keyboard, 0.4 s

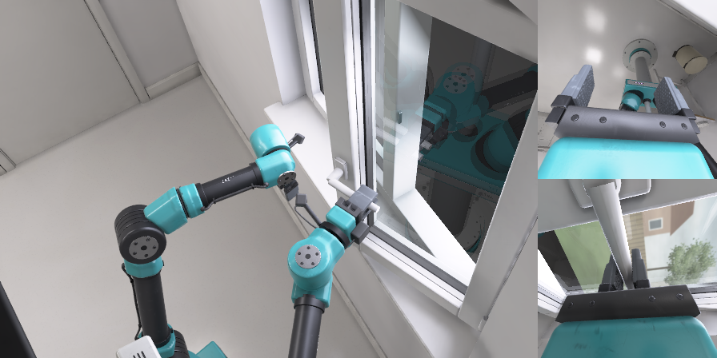R 31 1118 607, 65 0 76, 0 -100 0, 17. L -192 1433 843, 0 100 0, 63 0 -78, 94. Camera 2686, -13 85 51, 99 15 0

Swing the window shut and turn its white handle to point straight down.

R> d40 w45 e12 x16
